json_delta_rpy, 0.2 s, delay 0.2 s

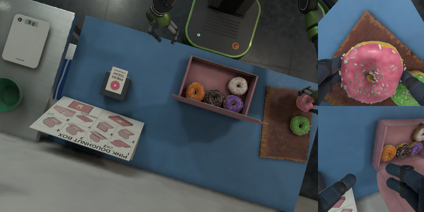R 456 -301 233, 38 40 -83, -17 92 36, 43, tips 0 -30 145, 12 29 147, -12 29 146. L 505 410 70, 4 -4 -100, 71 70 0, 74, tips 0 46 146, 12 -45 147, -12 -46 147. Base. Camera 768 -239 1377, -3 -1 -100, -29 96 0

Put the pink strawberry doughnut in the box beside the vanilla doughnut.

{"left": {"grip": 0.47}}
